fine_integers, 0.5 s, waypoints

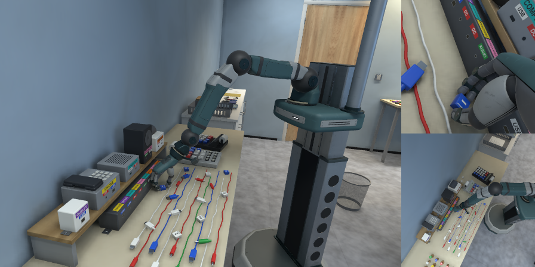R 705 34 816, 4 -8 -100, 99 15 3, 20, tips 15 26 124, 24 62 125, 7 60 125. Base. Camera 846 963 1373, -29 -90 -32, -96 29 5
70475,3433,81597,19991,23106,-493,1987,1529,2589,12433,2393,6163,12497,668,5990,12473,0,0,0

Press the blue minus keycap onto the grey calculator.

70155,3077,83049,20059,23049,-514,420,1609,3371,12279,2287,5856,12427,658,5762,12370,8,0,-3
